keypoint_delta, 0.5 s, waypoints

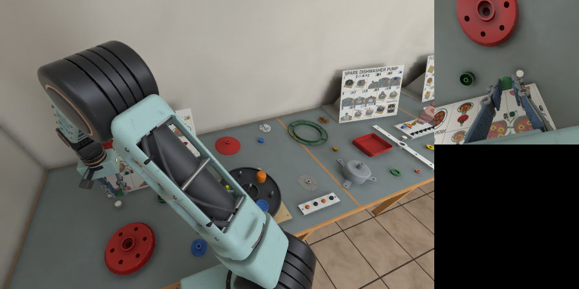R -359 602 361, 1 100 0, -95 0 -32, 23. Base. Camera 727, 0 71 70, 100 0 0

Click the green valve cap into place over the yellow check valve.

R500500500478500492521500507 B495479500
